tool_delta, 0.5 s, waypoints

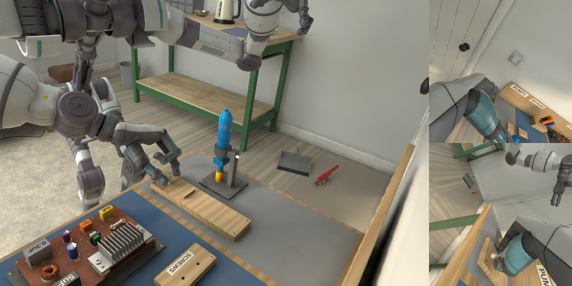R -78 444 599, 61 70 -38, 65 -17 74, 7, tips 21 39 153, 24 77 155, 9 55 93. L 184 87 868, -42 40 -81, -90 -27 33, 119, tips 21 14 152, 30 -130 154, 6 -130 154. Camera 488, 4 50 86, 100 -8 0

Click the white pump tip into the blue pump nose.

R500500500500500500493t500506500i501495500m500499500 L500500500
